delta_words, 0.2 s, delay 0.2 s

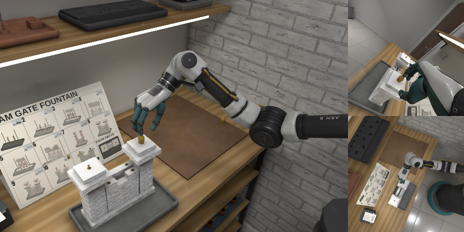R -52 515 683, -17 98 -14, -73 -22 -65, 36, tips 15 22 124, 24 74 125, 7 72 125, -10 40 66, -21 39 59. Base. Camera 1575, 3 56 83, 100 -6 0

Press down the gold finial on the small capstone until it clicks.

R left 1 up 11 away 1 tipright 1 close 2t500500501i499494500l501500499 B500500500
